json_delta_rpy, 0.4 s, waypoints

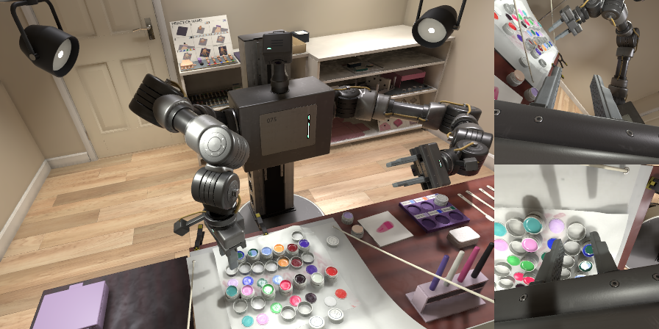R 572 -324 57, 0 0 -100, -96 -28 1, 37. L 538 124 151, -3 -100 0, -71 2 71, 41. Base. Camera 1029 -355 623, -81 17 -57, 26 96 -8

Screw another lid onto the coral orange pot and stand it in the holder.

{"right": {"position": {"x": 0.3, "y": -0.1, "z": -18.4}, "rotation": {"roll": -0.3, "pitch": -0.1, "yaw": -1.0}}, "left": {"position": {"x": 0.2, "y": 0.1, "z": -0.1}}, "base": {"forward": -0.2, "left": 0.0, "turn_left": 0.0}}
